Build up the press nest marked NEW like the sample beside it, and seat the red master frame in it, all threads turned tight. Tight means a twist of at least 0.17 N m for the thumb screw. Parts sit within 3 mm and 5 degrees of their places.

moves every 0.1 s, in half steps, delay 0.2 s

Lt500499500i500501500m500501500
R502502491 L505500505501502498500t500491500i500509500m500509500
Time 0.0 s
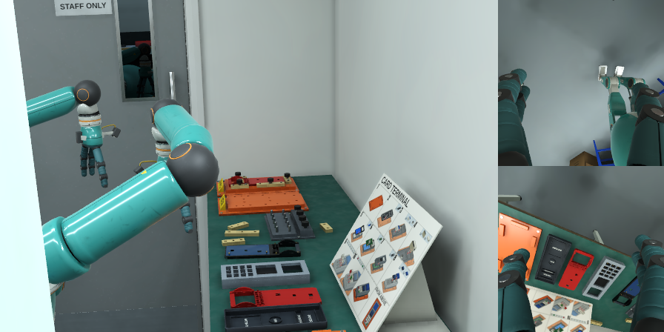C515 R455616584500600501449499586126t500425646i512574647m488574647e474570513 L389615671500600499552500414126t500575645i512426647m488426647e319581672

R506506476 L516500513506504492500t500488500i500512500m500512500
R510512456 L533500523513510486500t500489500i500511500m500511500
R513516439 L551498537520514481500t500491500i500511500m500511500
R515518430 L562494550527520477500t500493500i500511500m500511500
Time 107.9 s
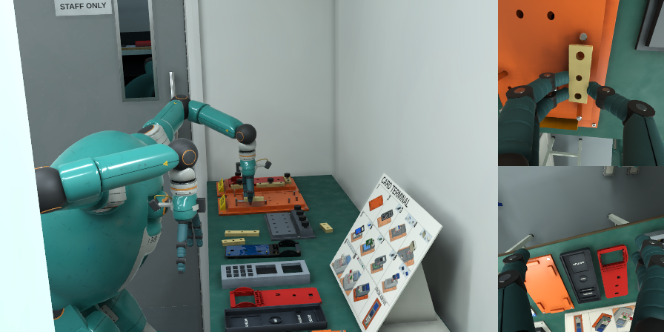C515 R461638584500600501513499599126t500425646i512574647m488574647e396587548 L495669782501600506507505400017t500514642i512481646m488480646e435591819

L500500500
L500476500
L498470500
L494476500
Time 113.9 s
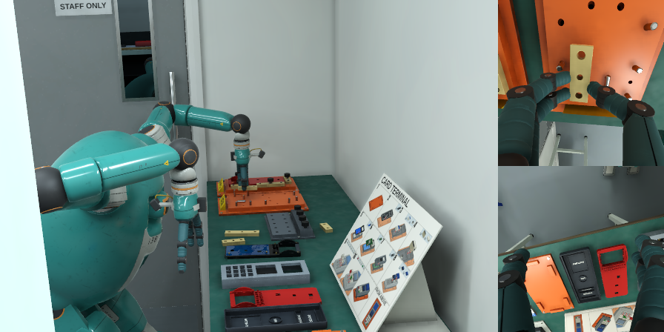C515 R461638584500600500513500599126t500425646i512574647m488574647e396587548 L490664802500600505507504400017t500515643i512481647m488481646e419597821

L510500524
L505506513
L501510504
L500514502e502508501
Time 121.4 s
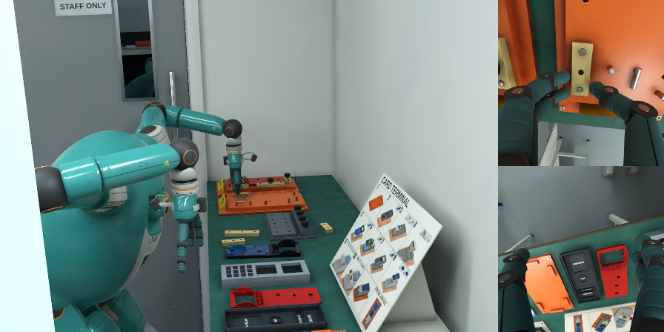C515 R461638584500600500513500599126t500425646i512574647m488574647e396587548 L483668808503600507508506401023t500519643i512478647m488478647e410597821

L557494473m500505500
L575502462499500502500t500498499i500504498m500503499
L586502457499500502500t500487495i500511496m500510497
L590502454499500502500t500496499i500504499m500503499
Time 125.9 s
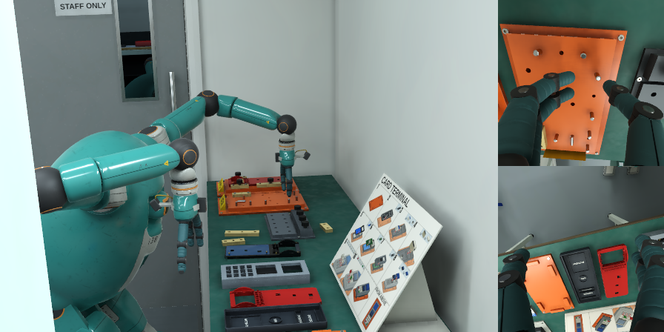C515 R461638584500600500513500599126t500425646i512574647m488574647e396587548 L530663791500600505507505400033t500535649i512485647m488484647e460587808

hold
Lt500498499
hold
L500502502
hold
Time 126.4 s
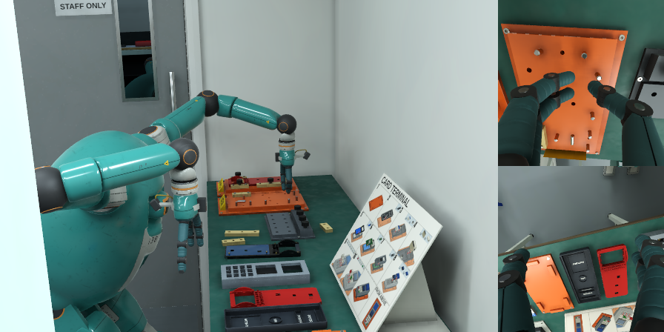C515 R461638584500600500513500599126t500425646i512574647m488574647e396587548 L530663791500600505507505400015t500517645i512485647m488484647e460587808

L500502500
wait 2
Lt500503501i500497501m500497501
Lt500517505i500483504m500483504
Lt500538505i500462504m500463504
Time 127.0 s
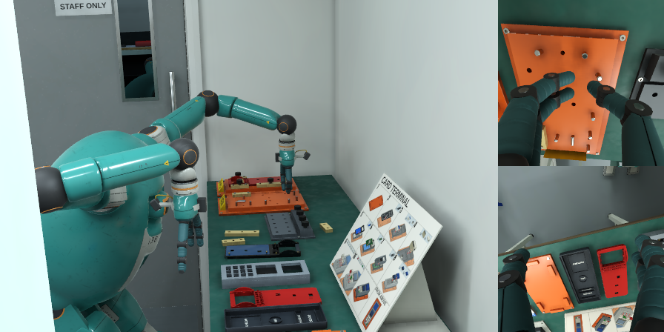C515 R461638584500600500513500599126t500425646i512574647m488574647e396587548 L530664791500600505507505400015t500516645i512485647m488484647e460587808

Lt500548501i500451500m500451500
Lt500542496i500459496m500459496
Lt500525495i500473495m500473495
Lt500513496
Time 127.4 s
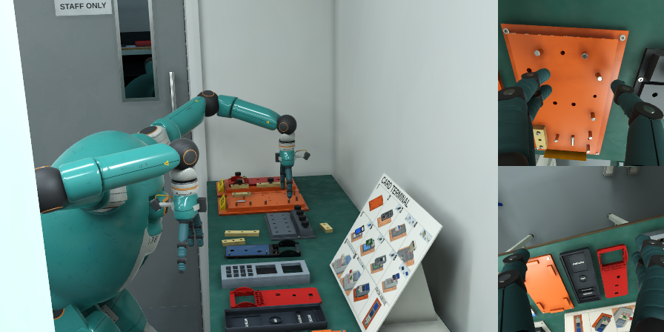C515 R461638584500600500513500599126t500425646i512574647m488574647e396587548 L530664791500600505507505400094t500556651i512445651m488445651e460587808

Lm500494498
hold
Lt500493499i500508499m500507499
Lt500488500i500511500m500512500
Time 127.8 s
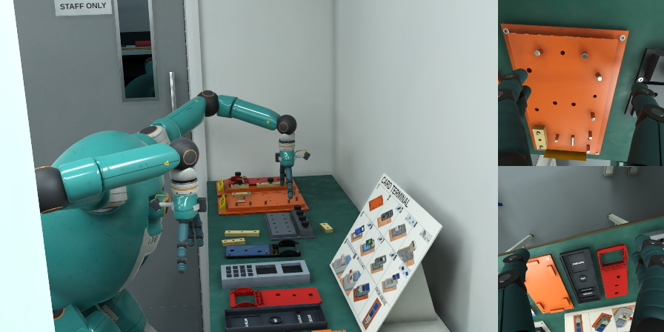C515 R461638584500600500513500599126t500425646i512574647m488574647e396587548 L530664791500600505507505400126t500574646i512427647m488427647e460587808

Li500511500m500512500
Lt500491500i500511500m500511500
Lt500493500i500511500m500511500
Lt500494500i500510500m500511500
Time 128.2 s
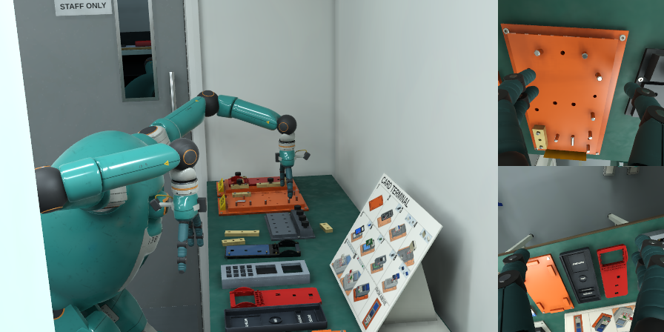C515 R461638584500600500513500599126t500425646i512574647m488574647e396587548 L530664791500600505507505400108t500563646i512438647m488439647e460587808

Lt500494500i500510500m500511500
Lt500494499i500511498m500511497
Lt500493499i500511495m500511493
Lt500492500i500512490m500512488
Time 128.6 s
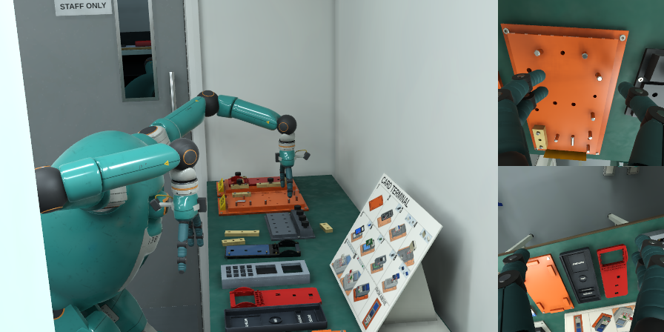C515 R461638584500600500513500599126t500425646i512574647m488574647e396587548 L530664791500600505507505400088t500556646i512450647m488451647e460587808

Lt500491498i500513485m500512486
Lt500491495i500511488m500511490
Lt500491492i500510493m500511495
Lt500491489i500510498m500510499
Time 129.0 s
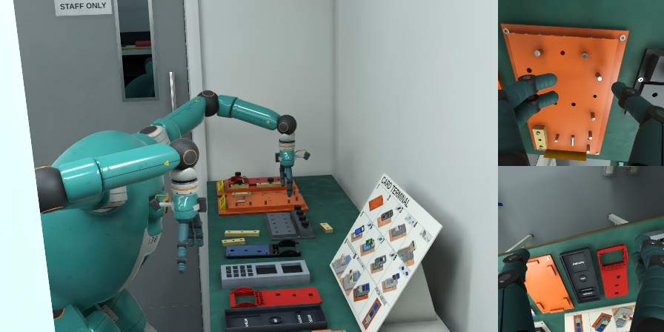C515 R461638584500600500513500599126t500425646i512574647m488574647e396587548 L530664791500600505507505400061t500546645i512467635m488467634e460587808

Lt500489488i500512499m500512499
Lt500490492i500505500m500505500
Lt500492496i500505500m500505500
Lt500494499i500503500
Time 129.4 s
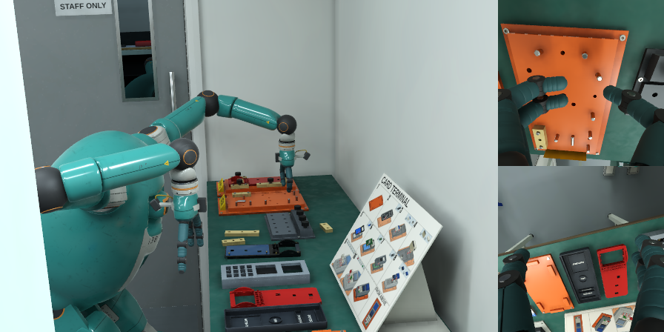C515 R461638584500600500513500599126t500425646i512574647m488574647e396587548 L530664791500600505507505400037t500533632i512479631m488480631e460587808

Lt500495500
Lt500492500
hold
Lt500495500
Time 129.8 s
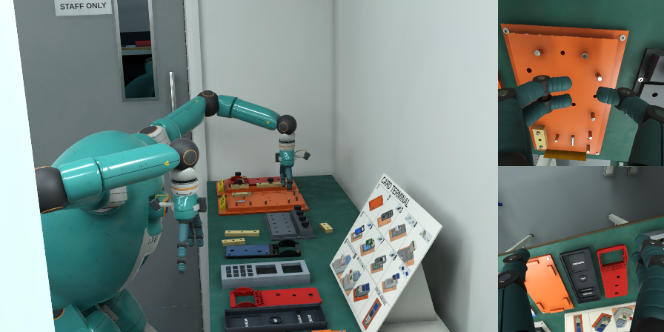C515 R461638584500600500513500599126t500425646i512574647m488574647e396587548 L530664791500600505507505400026t500525630i512482631m488482631e460587808

Lt500499499i500502500m500502499
Lt500495497i500506498m500506498
Lt500499499i500501500m500502499
Lt500499500i500499500m500499500
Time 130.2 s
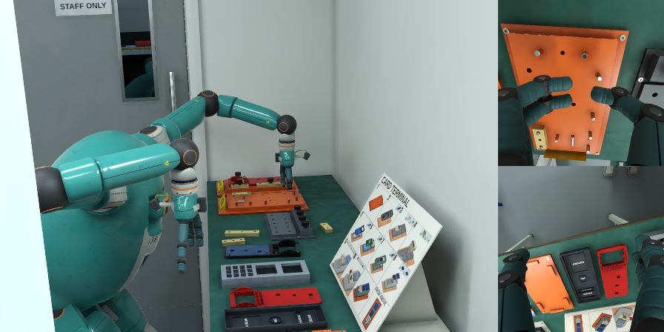C515 R461638584500600500513500599126t500425646i512574647m488574647e396587548 L530664791500600505507505400018t500519629i512484630m488484630e460587808

Li500497501m500497501
Lt500500501
hold
hold
hold
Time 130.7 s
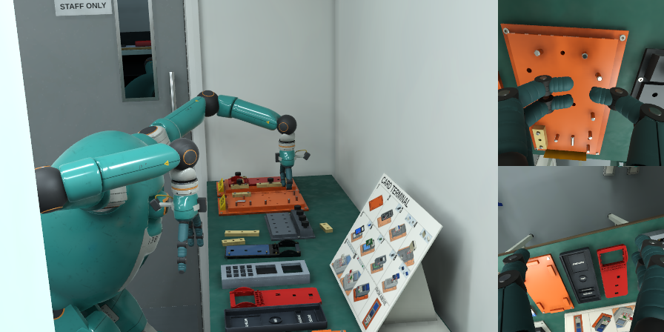C515 R461638584500600500513500599126t500425646i512574647m488574647e396587548 L530664791500600505507505400018t500518629i512483630m488483630e460587808

L500498500
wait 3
L485498500500496500500
L467498500500492500500
L440498501500486500500
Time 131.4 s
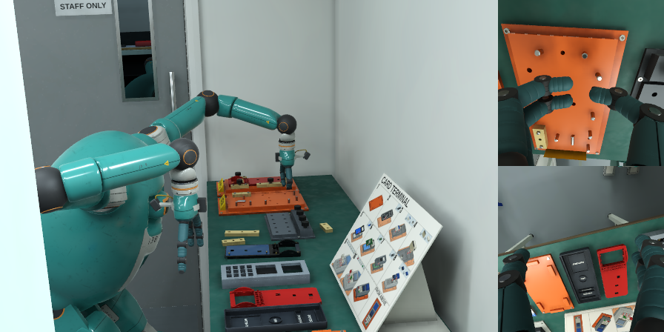C515 R461638584500600500513500599126t500425646i512574647m488574647e396587548 L529663791500600505508505400017t500518629i512483630m488483630e459587808

L419500500500480500500
L405502501500476500500
L399502501500476500500
L397502501500476500500e407526530
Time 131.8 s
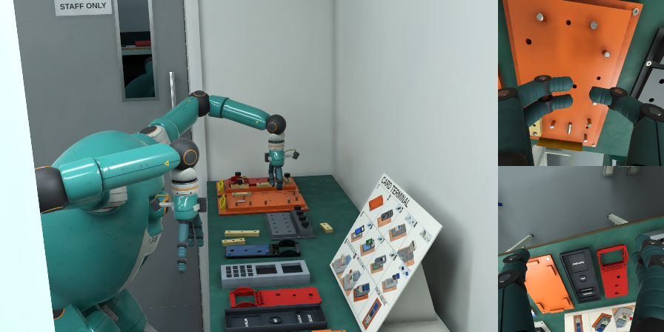C515 R461638584500600500513500599126t500425646i512574647m488574647e396587548 L518663791499600505517505402018t500518629i512483630m488483630e450588813

L402502502500476500500e409532523
L414504501498478500500
L430506499498482500500
L452518500500488502500
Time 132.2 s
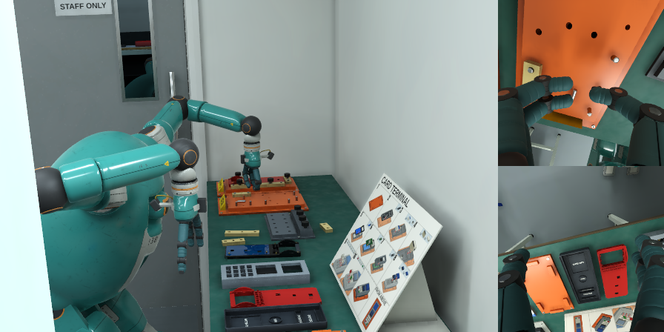C515 R461638584500600500513499599126t500425646i512574647m488574647e396587548 L496664791499600505535505406018t500518629i512483630m488483630e430593820

L473528501500494502500
L490530501
L498526500
L500514500
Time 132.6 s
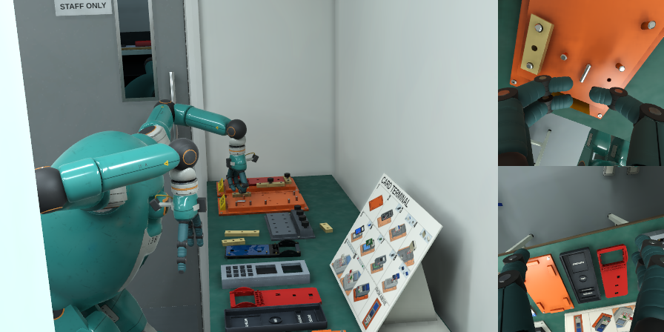C515 R461638584500600500513499599126t500425646i512574647m488574647e396587548 L485667791499600504544504410018t500518629i512483630m488483630e420596821

hold
L500500500
hold
L500502500
L500504500
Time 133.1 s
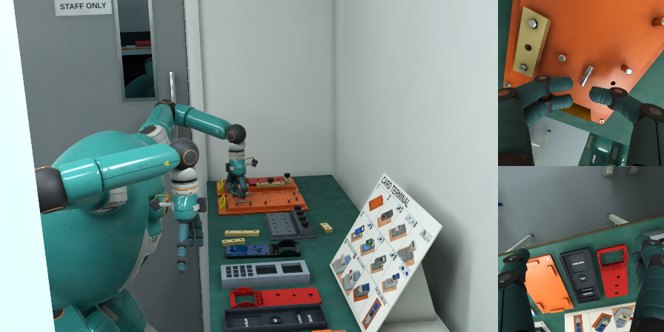C515 R461638584500600500513500599126t500425646i512574647m488574647e396587548 L484671791498600504544504410018t500518629i512483630m488483630e420595821

L500508498
L500510498
L500510498
L500510498
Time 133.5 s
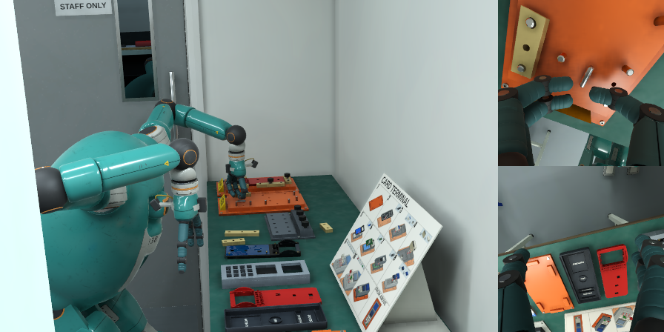C515 R461638584500600500513500599126t500425646i512574647m488574647e396587548 L484672791498600504544504410018t500518629i512483630m488483630e421595821

L500510498e502506501
L501508498
L502508500
L500510498
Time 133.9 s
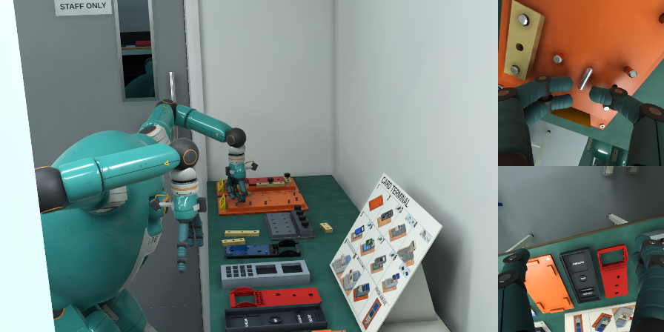C515 R461638584500600500513500599126t500425646i512574647m488574647e396587548 L484674791498600504544504410018t500518629i512483630m488483630e421595821

L500508498498498500500
L500506500
L500502500500500500500
hold
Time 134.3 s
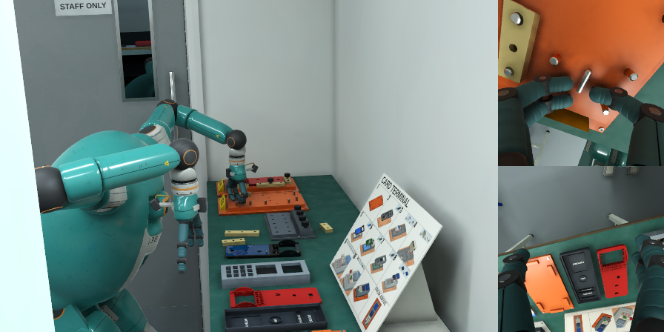C515 R461638584500600500513500599126t500425646i512574647m488574647e396587548 L484676790498600503545504411018t500518629i512483630m488483630e422595821

hold
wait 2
L500502500
hold
hold
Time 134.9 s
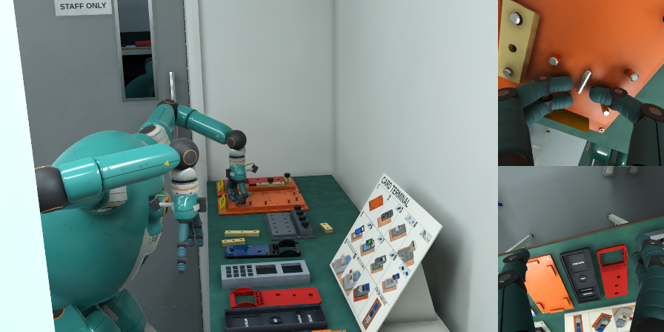C515 R461638584500600500513500599126t500425646i512574647m488574647e396587548 L484676790498600504544504410018t500518629i512483630m488483630e422595821

hold
Lt500494500i500505500m500505500
hold
Li500505500m500505500
Lt500497500i500505500m500505500
Lt500497500i500505500m500505500
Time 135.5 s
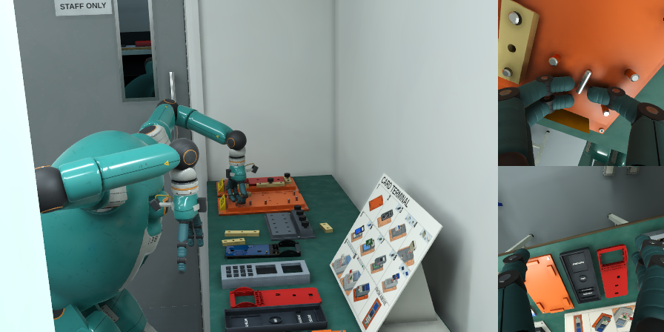C515 R461638584500600500513500599126t500425646i512574647m488574647e396587548 L484676790498600503544504410011t500514629i512486631m488486631e422595821

Lt500497500i500505500m500505500
Lt500496500i500505500m500505500
Lt500496500i500505500m500504500
L500502500t500500499i500501499m500500499
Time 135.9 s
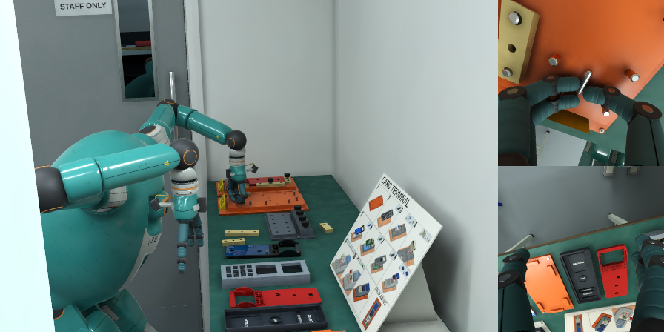C515 R461638584500600500513500599126t500425646i512574647m488574647e396587548 L484676790498600504544504410002t500510630i512491631m488492631e422595821

Lt500499498i500502498m500501499
hold
Lt500497498i500504498m500502499
hold
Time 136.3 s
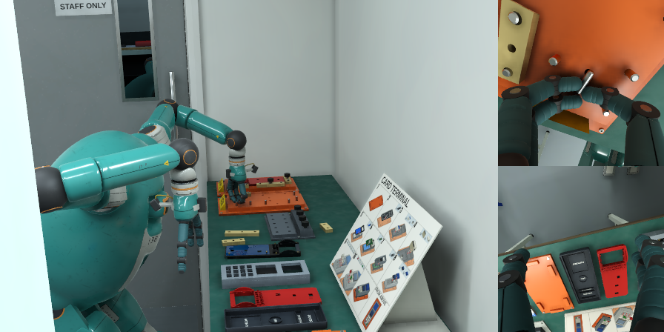C515 R461638584500600500513500599126t500425646i512574647m488574647e396587548 L484676790498600503544504410000t500510629i512493631m488494630e422595821

hold
L500502500
hold
hold
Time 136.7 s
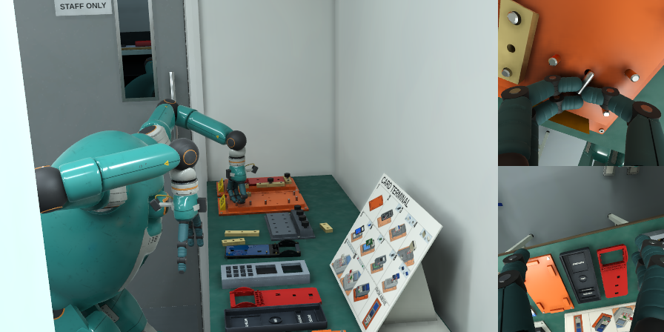C515 R461638584500600500513500599126t500425646i512574647m488574647e396587548 L484676790498600503544504410000t500509629i512493631m488496629e422595821

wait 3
L500494500
L498486500
L500482500
L500482500
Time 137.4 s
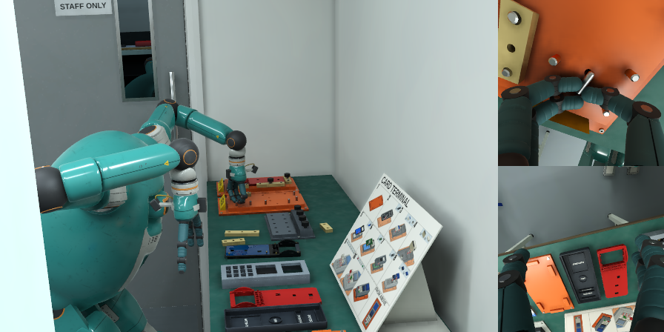C515 R461638584500600500513500599126t500425646i512574647m488574647e396587548 L484676790498600503544504410000t500509629i512493631m488496629e422595821

L500480500
L500482500
L500490500
hold
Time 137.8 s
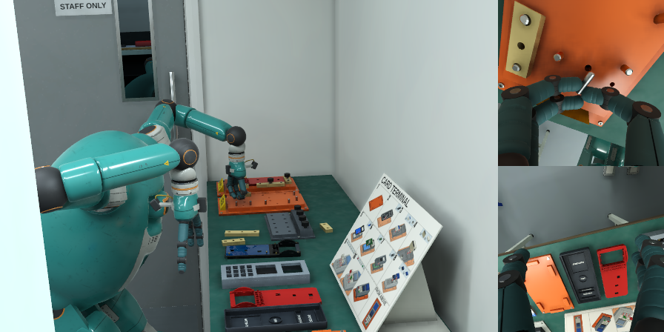C515 R461638584500600500513500599126t500425646i512574647m488574647e396587548 L484672790498600503544504410000t500509629i512493631m488496629e421595821

hold
L500482500
L500466500500498500500
L505460497500492502500
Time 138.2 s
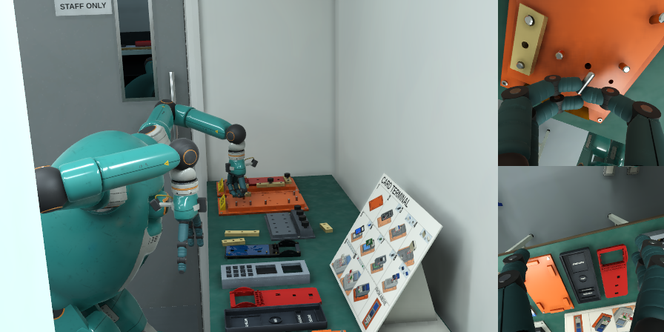C515 R461638584500600500513500599126t500425646i512574647m488574647e396587548 L484671790498600503544504410000t500509629i512493631m488496629e421595821

L515466492499482504500
L526480487498468509500
L535494483497456511500
L542502477497446513500
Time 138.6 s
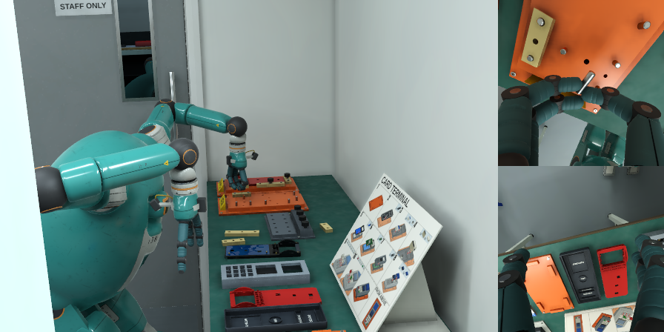C515 R461638584500600500513500599126t500425646i512574647m488574647e396587548 L485663789497600503550504413000t500509629i512493631m488496629e422595821

L545502476495440514500
L547502476493440512500
L547500476490440511500
L545500476488440511500
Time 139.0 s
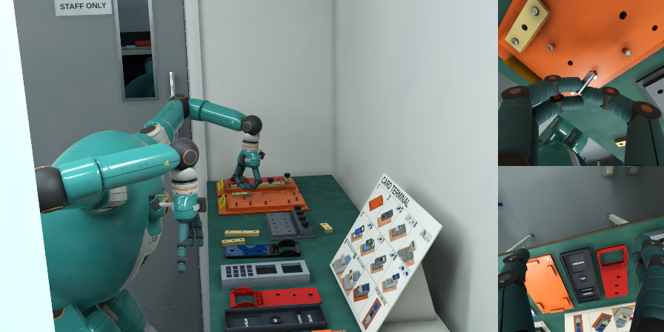C515 R461638584500600500513500599126t500425646i512574647m488574647e396587548 L494662785487599497578509438000t500509629i512493631m488496629e436590819

L544500477488440509500
L544502477487440507500
L544500477487440505500
L544500477484440504500e518496491
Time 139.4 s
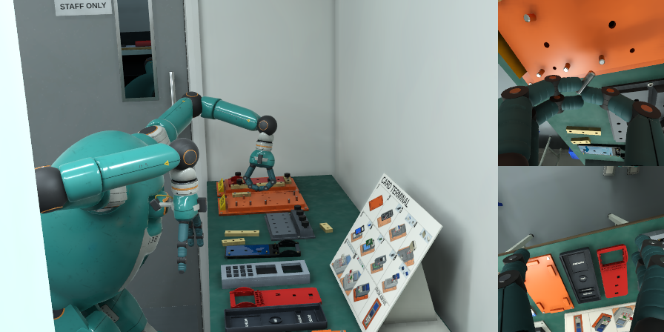C515 R461638584500600500513500599126t500425646i512574647m488574647e396587548 L505662779483597481598514483000t500509629i512493631m488496629e448588815

L544500477484442504500e513494493
L540500479486446502500e507496496
L534502481487452499500
L527504485489462499500
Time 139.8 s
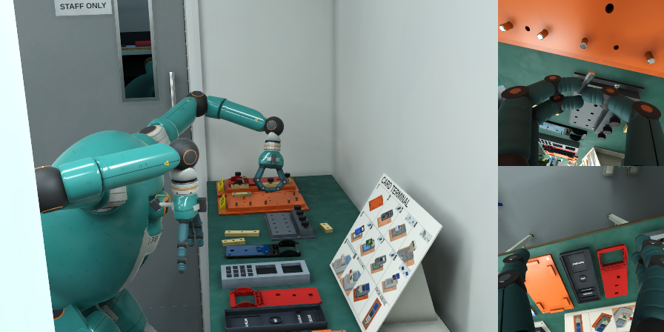C515 R461638584500600500513500599126t500425646i512574647m488574647e396587548 L513662774490594466596518521000t500509629i512493631m488496629e450588813

L520510489494472500500
L511530495496484499500
L503548497498494499500
L500546500
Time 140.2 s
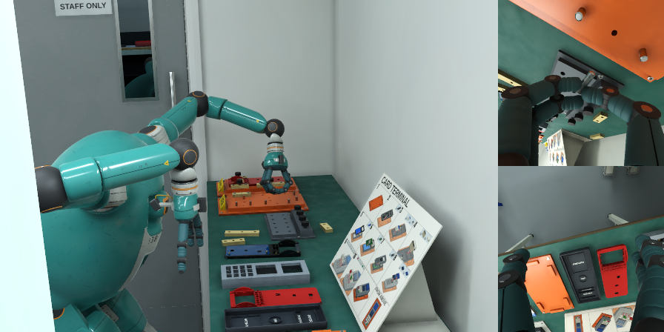C515 R461638584500600500513500599126t500425646i512574647m488574647e396587548 L520663770502591458586520547000t500509629i512493631m488496629e451588813

L500532500
L500516500
hold
hold
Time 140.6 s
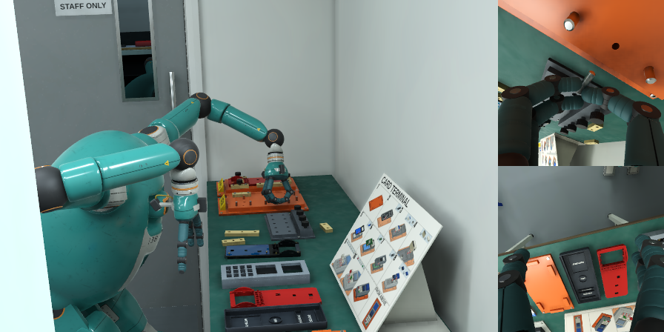C515 R461638584500600500513500599126t500425646i512574647m488574647e396587548 L521672770503590458585520549000t500509629i512493631m488496629e453589813

L500506502
L503514505
L503516505500500502500
L501512504
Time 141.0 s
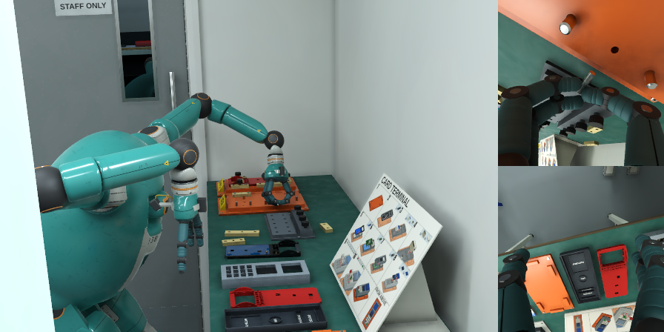C515 R461638584500600500513500599126t500425646i512574647m488574647e396587548 L521674771503591458585520549000t500509629i512493631m488496629e454589812

L499506504
L500502506
L500500506
L499498504
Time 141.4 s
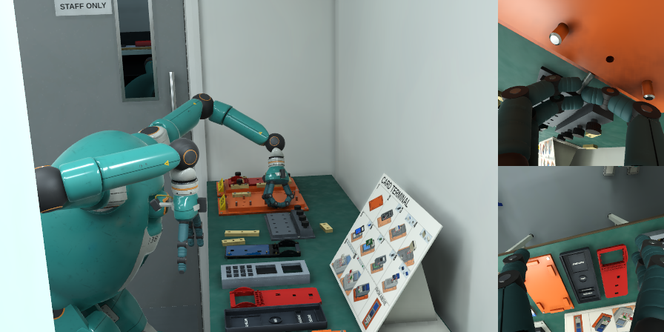C515 R461638584500600500513500599126t500425646i512574647m488574647e396587548 L521676772503591458585520549000t500509629i512493631m488496629e455590812

L499496504
L501496504
L501496504
L499494502
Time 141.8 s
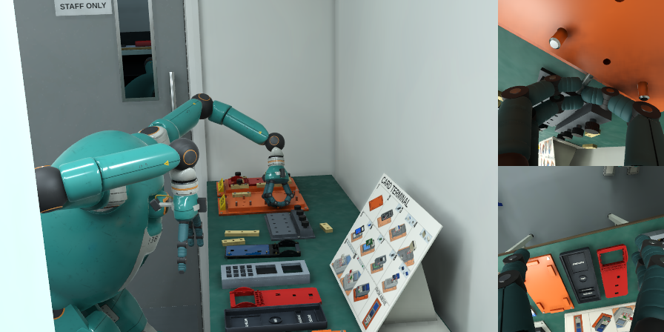C515 R461638584500600500513500599126t500425646i512574647m488574647e396587548 L521675772503591458585520549000t500509629i512493631m488496629e454590812

L499494504
L501496504
L501496504
L499496504
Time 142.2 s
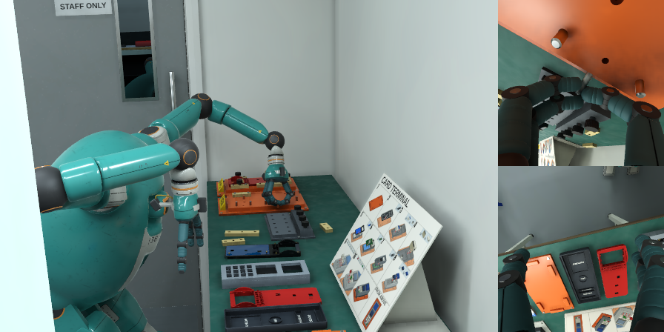C515 R461638584500600500513500599126t500425646i512574647m488574647e396587548 L521674773503591458585520549000t500509629i512493631m488496629e454590812

L500496506t500498499i500505497
L500498506
L500498506
L500498506
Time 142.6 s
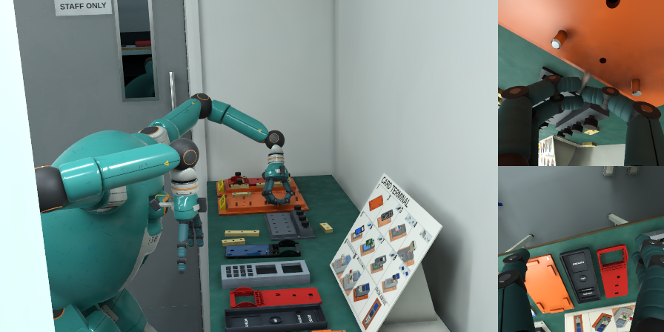C515 R461638584500600500513500599126t500425646i512574647m488574647e396587548 L521674774503591458585520549000t500510629i512493631m488496629e453590813

L500498506
L500498506
L500500506
L500500506t500498499i500504497
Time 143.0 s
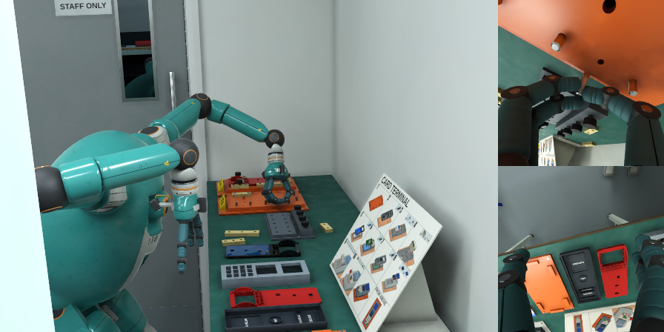C515 R461638584500600500513500599126t500425646i512574647m488574647e396587548 L521673775503591458585520549000t500510630i512492631m488496629e453590813

Li500505497
L501500504
Li500504497m500499500
Lm500499501
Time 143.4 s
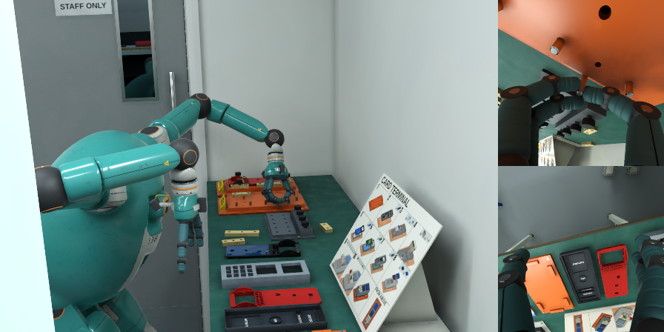C515 R461638584500600500513500599126t500425646i512574647m488574647e396587548 L521673776503591458585520549000t500510630i512492631m488496629e452590813

L498500500
L498498500
L500492498
L501484496
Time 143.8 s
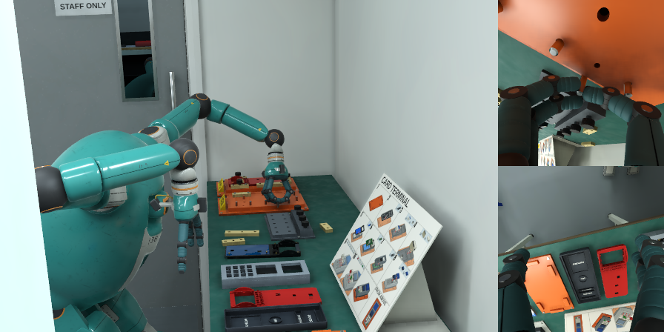C515 R461638584500600500513500599126t500425646i512574647m488574647e396587548 L521673776503591458585520549000t500510630i512492631m488495630e452590813

L501482498
L500482500
hold
L500496500
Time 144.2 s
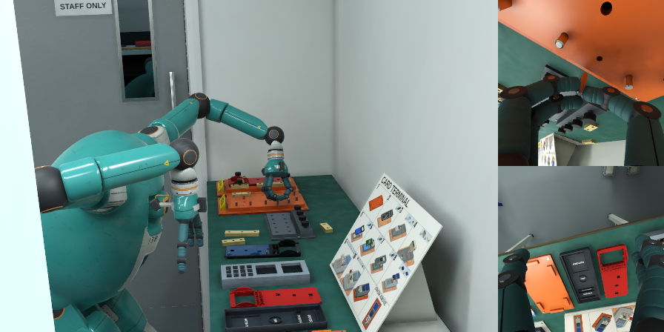C515 R461638584500600500513500599126t500425646i512574647m488574647e396587548 L521670776502591458585520549000t500510630i512492631m488495630e452589813

hold
hold
L500482500498500499500
L500466500493500498500
L499462496491500498500
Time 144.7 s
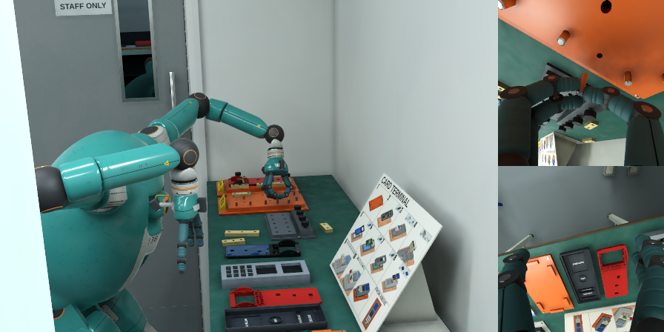C515 R461638584500600500513500599126t500425646i512574647m488574647e396587548 L521668776503590457585520548000t500510630i512492631m488495630e450589814

L497466486493500498500i500505498
L494480460
L489494433
L486500411
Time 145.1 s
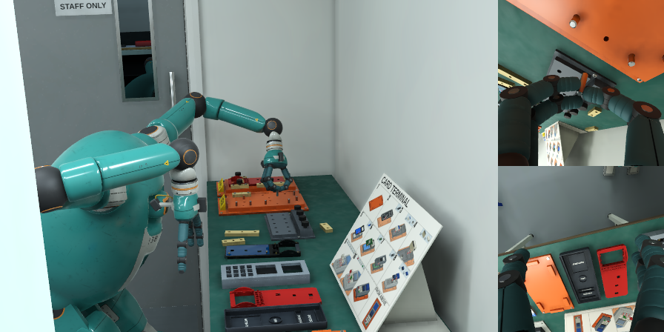C515 R461638584500600500513500599126t500425646i512574647m488574647e396587548 L520661774505588453585521548000t500510630i512492631m488495630e448589815

L484500403498500500500
L484500411i500505497e521486486
L488502427m500501499e523488486
L491510449
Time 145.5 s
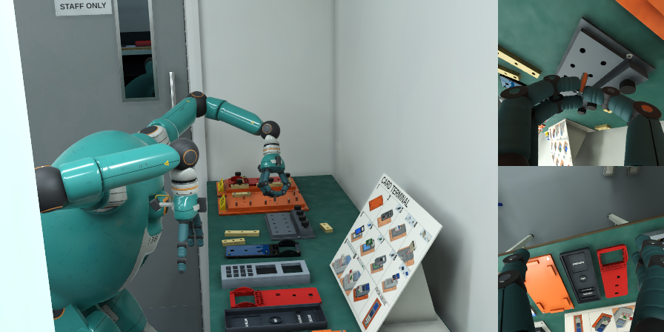C515 R461638584500600500513500599126t500425646i512574647m488574647e396587548 L517661752504588453585522548000t500510630i512492631m488495630e451587813

L495524470t500497498
L499534488
L500540498
L499536502
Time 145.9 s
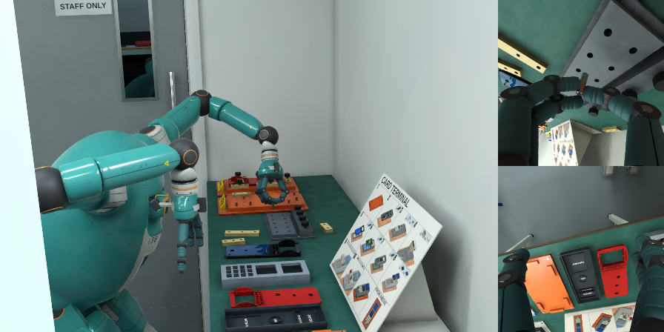C515 R461638584500600500513500599126t500425646i512574647m488574647e396587548 L516664745504588453585522548000t500510630i512492631m488496629e454587811

L500528500
L500516500
hold
hold
